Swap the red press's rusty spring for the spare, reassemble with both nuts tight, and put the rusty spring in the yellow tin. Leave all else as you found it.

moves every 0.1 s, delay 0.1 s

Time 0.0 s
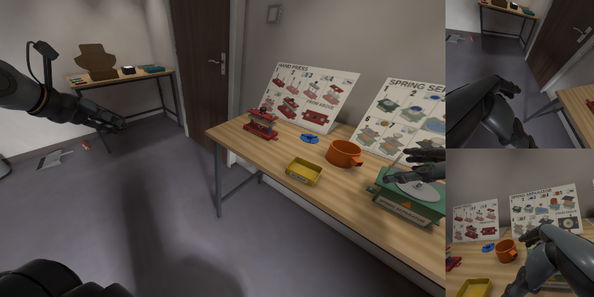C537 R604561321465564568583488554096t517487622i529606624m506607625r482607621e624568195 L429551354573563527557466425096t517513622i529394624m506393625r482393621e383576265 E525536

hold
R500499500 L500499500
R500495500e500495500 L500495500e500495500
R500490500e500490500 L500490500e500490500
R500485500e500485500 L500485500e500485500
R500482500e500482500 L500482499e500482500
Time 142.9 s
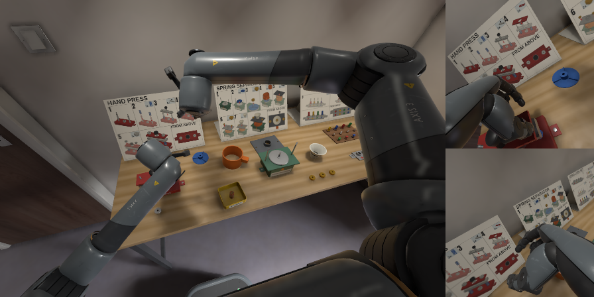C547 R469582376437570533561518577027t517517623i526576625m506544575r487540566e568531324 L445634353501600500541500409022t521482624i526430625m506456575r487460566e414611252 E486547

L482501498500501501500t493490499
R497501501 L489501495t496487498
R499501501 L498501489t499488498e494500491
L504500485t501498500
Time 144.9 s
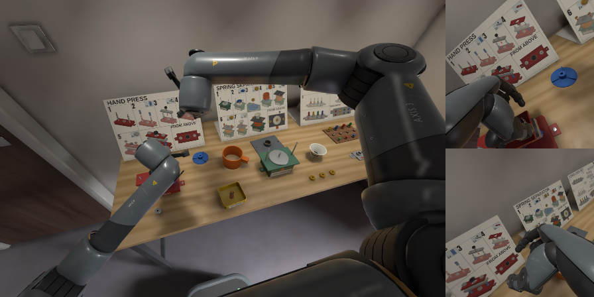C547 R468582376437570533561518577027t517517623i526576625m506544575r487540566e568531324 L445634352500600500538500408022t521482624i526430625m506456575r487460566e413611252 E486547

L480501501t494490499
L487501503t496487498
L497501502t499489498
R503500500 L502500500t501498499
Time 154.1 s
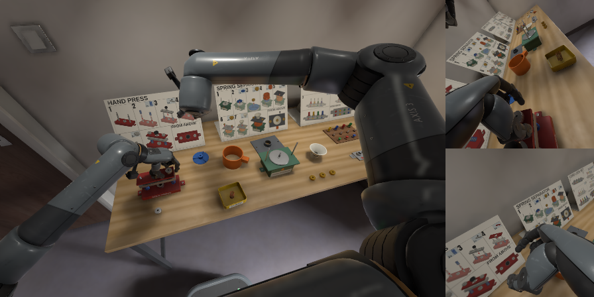C547 R469582376437570533561518577027t517517623i526576625m506544575r487540566e568531324 L446632345500600500422500437023t517481624i526426625m506456575r487460566e392594250 E486547

L490477476500491500500
L485487462500486500500
L481499454500482500500
L481510453500481499500
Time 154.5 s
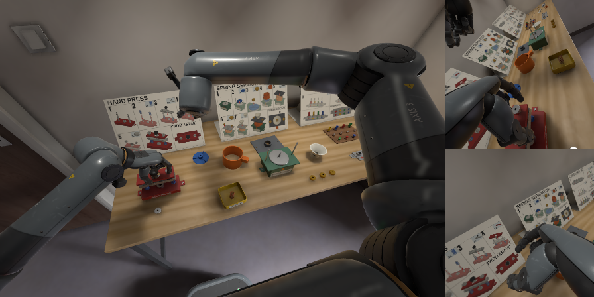C547 R469582376437570533561518577027t517517623i526576625m506544575r487540566e568531324 L441624333500600500434500425034t517488624i527419625m506456575r487460566e387592239 E486547

L483519459499482500500
L489534475499486500500
L495546490500491500500
L498546498500494500500
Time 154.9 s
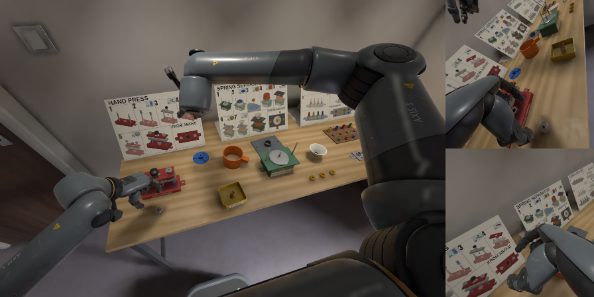C547 R469582376437570533561518577027t517517623i526576625m506544575r487540566e568531325 L435633319500600500452500412034t517488624i527419625m506456575r487460566e386593217 E486547

L499537501499496500500
L500520500
L500506499
L500501499
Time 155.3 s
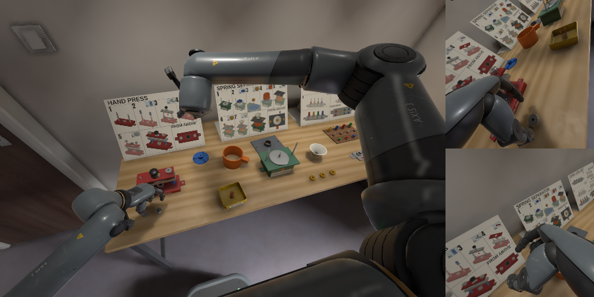C547 R469582376437570533561518577027t517517623i526576625m506544575r487540566e568531324 L434648318500600500458500409034t517488624i527419625m506456575r487460566e391598213 E486547

hold
L500502500t500496500i500503500
L500511501t500494500i500505500
L500520500
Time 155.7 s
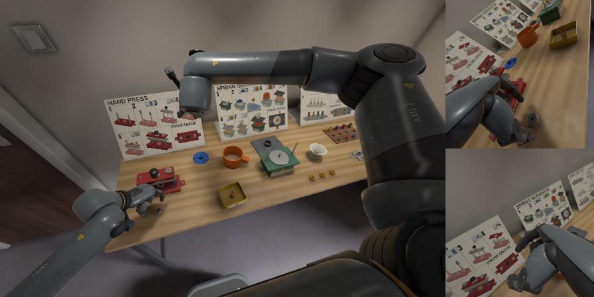C547 R469582376437570533561518577027t517517623i526576625m506544575r487540566e568531324 L434650318500600500458500409032t517486624i527421625m506456575r487460566e391598213 E486547

L500520500t500496500i500505500
L500517500t500496500i500505500
L500513500i500505500
L500510500t500496500i500505500
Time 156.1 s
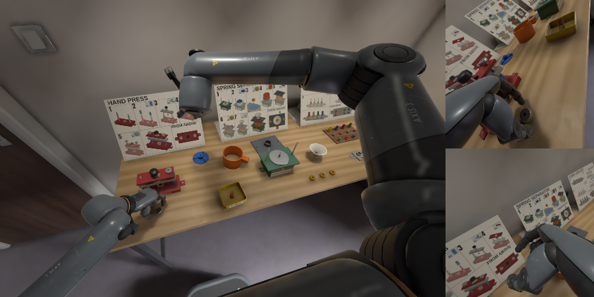C547 R469582376437570533561518577027t517517623i526576625m506544575r487540566e568531324 L434658318500600499458500409023t517481624i526427625m506456575r487460566e393601213 E486547

L500506500t500496500i500505500
Lt500495500i500505500
Lt500495500i500505500
Lt500494500i500505500
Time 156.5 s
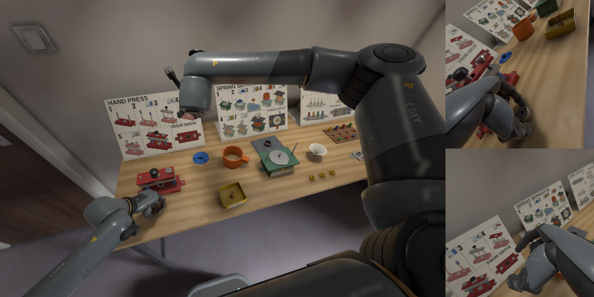C547 R469582376437570533561518577027t517517623i526576625m506544575r487540566e568531324 L434660318500600500458500409017t517478624i525433625m506456575r487460566e393601213 E486547

Lt500494500i500505500
Lt500493499i500505500
Lt500497499i500501500
Lt501492498i500506498m500500499r500500499
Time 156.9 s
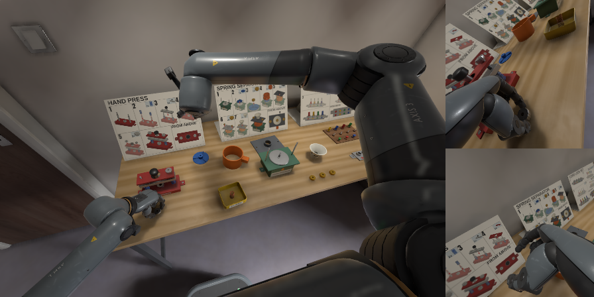C547 R469582376437570533561518577027t517517623i526576625m506544575r487540566e568531324 L434660318500600499458500409012t517475624i525437625m506456575r487460566e393601213 E486547

L500500500t501486497i499512496m500500497r500500497
L500495500t502482495i499516494
L500487500m500500497r500500497
L501475500i499516494m500500497r500500497
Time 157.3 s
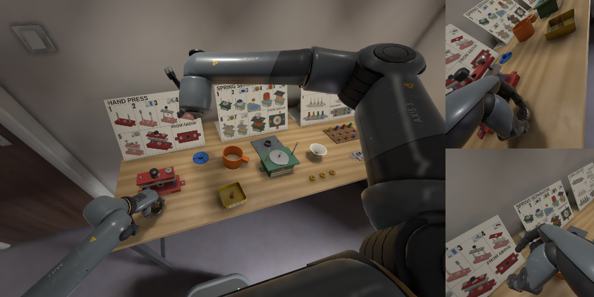C547 R469582376437570533561518577027t517517623i526576625m506544575r487540566e568531324 L434658318500600499458500409009t515472623i525438625m506456572r487460564e393601213 E486547

L500465499501499500500t504484496m500500497r500500497
L500455499500494500500m500500497r500500497
L499450500499489500500
L496451505500484500500m500500497r500499497e501503508
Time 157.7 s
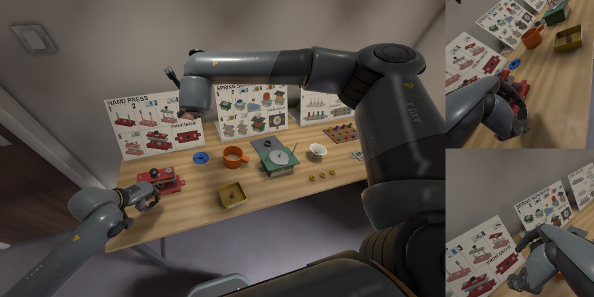C547 R469582376437570533561518577027t517517623i526576625m506544575r487540566e568531324 L434641318500600500464500407009t515472623i525438625m506456568r487460560e390598213 E486547

L492456511500479500500
L486471520499474500500t505484496m500500497
L480486528499471500500r500499499
L476495534500469500500
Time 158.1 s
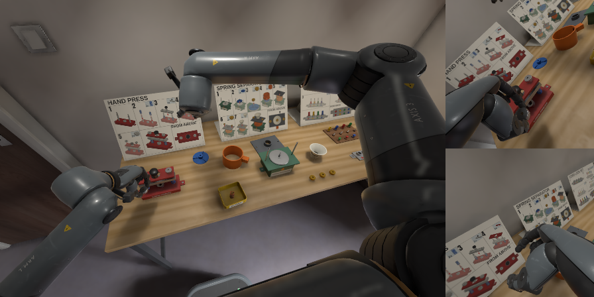C547 R469582376437570533561518577027t517517623i526576625m506544575r487540566e568531324 L429625325501600500497500400009t516473623i525438625m506456565r487459557e391600219 E486547

L475498535500470501500m500499499r500499499
L479502530500474501500
L484506523500480500500
L491511513500489500500
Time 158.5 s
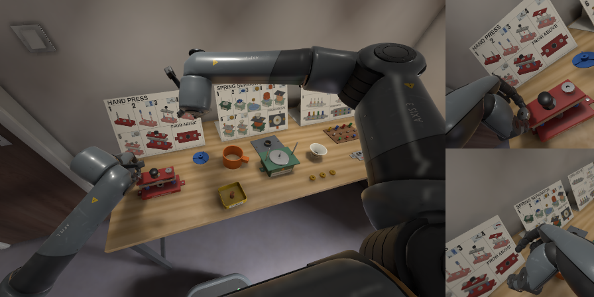C547 R469582376437570533561518577027t517517623i526576625m506544575r487540566e568531324 L419625338500600500538500408010t516473623i525438625m506455564r486457556e397605233 E486547

L497512504500496501500
L499507500
L500503500
hold
